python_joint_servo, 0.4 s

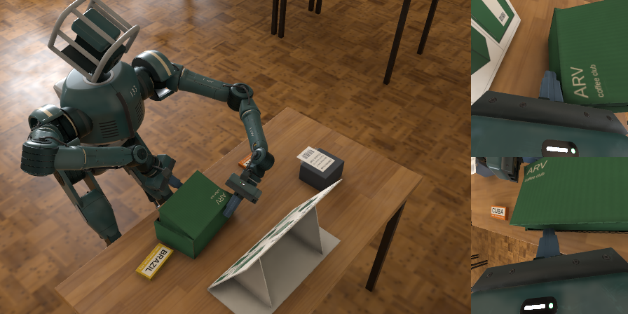R joints 126 29 -127 130 -114 31 100, 397 -8 111, 37 49 -79, 35 -86 -37, 0. L joints 77 32 -85 71 -50 57 -70, 560 39 64, -1 -81 -58, -100 1 0, 0. Torso joints 259. Base. Camera 1270 -723 1331, -48 54 -70, 75 66 0
right.servo_j([2.203, 0.504, -2.216, 2.264, -1.984, 0.547, 1.737])
right.gripper.move(0.000)
left.servo_j([1.346, 0.564, -1.476, 1.234, -0.869, 0.996, -1.219])
left.gripper.move(0.000)
torso.move(0.259)
base.move(0.000, 0.000, 0.000)

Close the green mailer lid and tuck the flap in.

right.servo_j([2.269, 0.519, -2.207, 2.319, -1.936, 0.558, 1.748])
left.servo_j([1.347, 0.564, -1.476, 1.236, -0.869, 0.996, -1.218])
